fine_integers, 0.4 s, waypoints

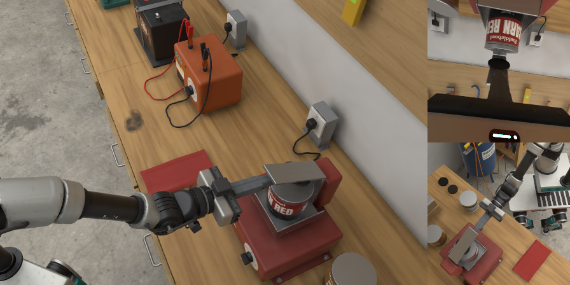R 505 504 313, 69 70 -18, -71 70 0, 0. Camera 538 22 1064, -21 57 -79, 94 35 0
50475,50425,31251,-6931,16479,5753,0

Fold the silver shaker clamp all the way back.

54981,54979,38532,-6628,15855,5965,0
